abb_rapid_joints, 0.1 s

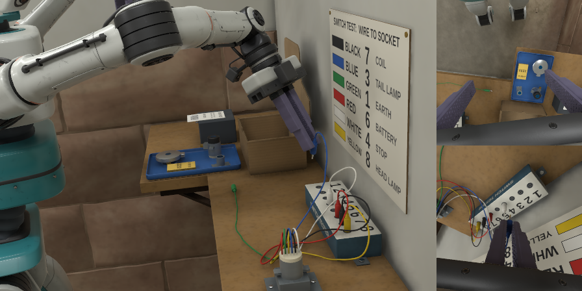R joints 112 37 -113 85 -101 87 -68, 598 -327 165, 28 -41 -87, 90 42 10, 10. L joints 127 16 -83 91 -53 105 -97, 342 26 351, 0 0 -100, 0 100 0, 128. Torso joints 361. Camera 135 -1183 507, 29 90 -33, 94 -34 -10
T_ROB_R: MoveAbsJ [111.8,36.7,-113.5,84.6,-101.0,87.1,-67.6], vmax, fine, tool0;
T_ROB_R: g_MoveTo 10.4;
T_ROB_L: MoveAbsJ [127.3,16.2,-82.6,91.4,-52.5,104.8,-97.3], vmax, fine, tool0;
T_ROB_L: g_MoveTo 128.0;
Set_torso [361.3];

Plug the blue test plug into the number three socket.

T_ROB_R: MoveAbsJ [109.3,34.3,-117.6,86.5,-108.7,85.7,-65.7], vmax, fine, tool0;
T_ROB_R: g_MoveTo 0.0;
T_ROB_L: MoveAbsJ [127.3,16.2,-82.6,91.4,-52.5,104.8,-97.4], vmax, fine, tool0;
